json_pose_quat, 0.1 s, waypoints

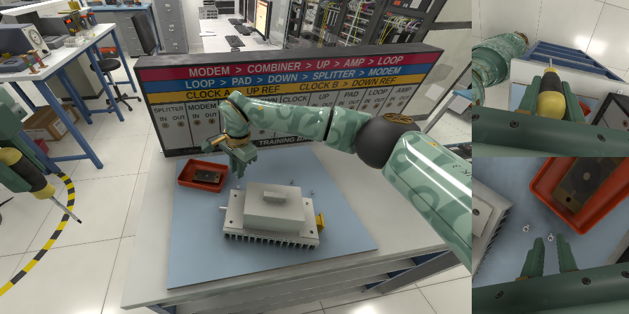R 549 -62 51, -1 0 -100, 84 55 -1, 20. L 394 291 265, 0 0 -100, 100 4 0, 29. Base. Head -7 44. Camera 161 -10 492, 71 -9 -70, -12 -99 0
{"right": {"position": [0.549, -0.062, 0.051], "rotation": [0.004, -0.476, -0.880, 0.002], "gripper": 0.020}, "left": {"position": [0.394, 0.291, 0.265], "rotation": [0.001, -0.694, -0.720, 0.002], "gripper": 0.029}, "base": [0.000, 0.000, 0.000], "head": [-0.124, 0.770]}

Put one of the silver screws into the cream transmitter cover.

{"right": {"position": [0.549, -0.062, 0.033], "rotation": [0.005, -0.481, -0.877, 0.001]}, "left": {"rotation": [0.002, -0.691, -0.723, 0.001], "gripper": 0.000}, "base": [0.000, 0.001, 0.000], "head": [-0.131, 0.772]}
